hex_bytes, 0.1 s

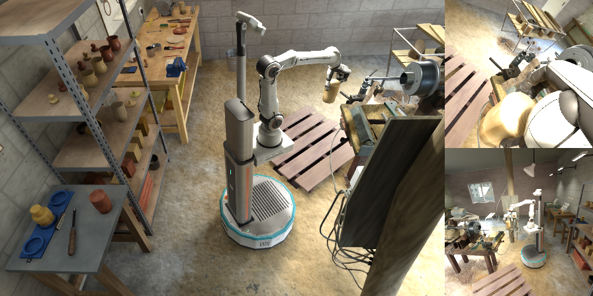R 661 1029 1514, 1 100 0, 79 -1 61, 80, tips 21 14 177, 34 116 178, 8 116 179, -14 61 80, -31 59 72. Base. Camera 1387, -4 72 69, 100 5 0

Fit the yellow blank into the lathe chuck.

80380580280080080085080080080080080080080080080080080080080080080093B7CA83E
